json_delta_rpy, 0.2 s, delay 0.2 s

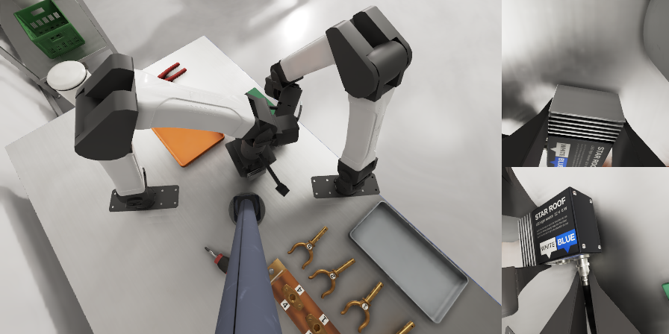R 196 -55 21, -62 31 -72, 78 36 -52, 9. L 117 -31 22, 16 9 -98, -39 92 2, 60. Camera -104 -4 619, 36 -2 -93, -7 -100 0

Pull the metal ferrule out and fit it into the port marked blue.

{"right": {"position": {"x": -0.3, "y": 0.9, "z": 0.2}, "rotation": {"roll": -0.6, "pitch": -0.1, "yaw": 0.7}, "grip": 0.00}, "left": {"position": {"x": 0.2, "y": -0.5, "z": -0.1}, "rotation": {"roll": -0.1, "pitch": -0.1, "yaw": -0.2}, "grip": 0.66}}
